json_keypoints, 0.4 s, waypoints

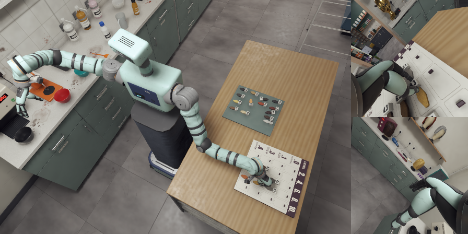R 442 -345 1428, 0 0 -100, 100 0 0, 81, tips 13 -10 103, 18 89 104, 3 90 105. L 142 751 914, 2 -5 -100, 4 -100 5, 8, tips 13 -25 105, 13 -52 107, 5 -38 52. Base. Camera 553 593 2213, -39 -33 -86, -48 87 -12
{"right": {"points": [441.9, -344.8, 1548.2, 391.4, -344.7, 1428.3, 492.0, -344.6, 1428.2], "thumb": [12.6, -10.3, 103.3], "index": [17.8, 89.0, 104.3], "middle": [3.4, 89.6, 105.3]}, "left": {"points": [139.5, 757.4, 1033.6, 142.8, 737.4, 914.5, 141.6, 765.0, 913.1], "thumb": [13.3, -24.7, 104.9], "index": [12.9, -52.1, 106.5], "middle": [5.1, -37.7, 52.4]}, "base": [0.0, 0.0, 0.000]}

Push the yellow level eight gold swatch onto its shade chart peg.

{"right": {"points": [441.9, -345.0, 1548.3, 391.5, -344.7, 1428.3, 492.1, -344.6, 1428.2]}, "left": {"points": [136.6, 756.9, 1050.9, 140.0, 732.9, 932.1, 138.6, 768.4, 930.2], "thumb": [13.9, -18.4, 104.0], "index": [12.6, -59.1, 105.5], "middle": [5.1, -37.7, 53.4]}, "base": [0.1, 0.0, 0.000]}
